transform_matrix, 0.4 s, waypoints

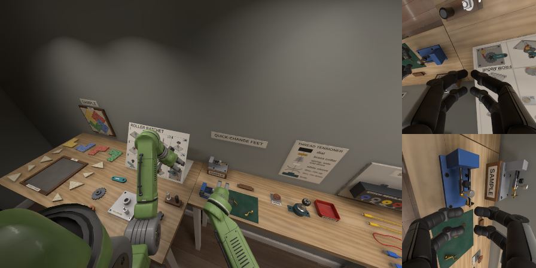R 503 51 66, 67 1 -74, 74 1 67, 17, tips 18 -16 130, 18 16 131, -18 16 131, -18 -16 131. L 521 294 163, 38 -22 -90, 29 95 -11, 4, tips 18 10 147, 18 -10 146, -18 -10 146, -18 10 146. Base. Camera 115 30 709, 77 26 -58, 32 -95 0
right matrix: -0.013 0.740 0.673 0.503 1.000 0.009 0.010 0.051 0.001 0.673 -0.740 0.066; gripper: 0.017; thumb: 0.018 -0.016 0.130; index: 0.018 0.016 0.131; middle: -0.018 0.016 0.131; ring: -0.018 -0.016 0.131
left matrix: -0.877 0.292 0.382 0.521 0.222 0.951 -0.217 0.294 -0.426 -0.106 -0.898 0.163; gripper: 0.004; thumb: 0.018 0.010 0.147; index: 0.018 -0.010 0.146; middle: -0.018 -0.010 0.146; ring: -0.018 0.010 0.146
base: 0.000 0.000 0.000

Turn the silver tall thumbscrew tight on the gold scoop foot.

right matrix: -0.012 0.741 0.671 0.495 1.000 0.009 0.008 0.044 0.000 0.671 -0.741 0.075; gripper: 0.026; thumb: 0.018 -0.023 0.130; index: 0.018 0.023 0.131; middle: -0.018 0.024 0.131; ring: -0.018 -0.024 0.131
left matrix: -0.877 0.292 0.381 0.521 0.222 0.951 -0.217 0.294 -0.425 -0.106 -0.899 0.163; index: 0.018 -0.010 0.147; middle: -0.018 -0.009 0.146
